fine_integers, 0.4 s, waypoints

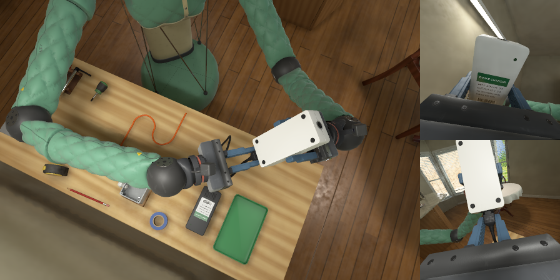R 868 6 388, 8 98 -18, 100 -8 1, 23. L 873 71 468, -8 -88 47, -100 9 -1, 70. Camera 967 -141 1041, -26 10 -96, 34 94 0
86810,628,38775,-14094,-13015,-11786,2290,87306,7070,46803,7940,-8757,13270,6986

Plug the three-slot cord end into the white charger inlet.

86764,1198,39552,-13955,-12888,-11918,0,87226,6554,46273,8041,-8792,13161,5983
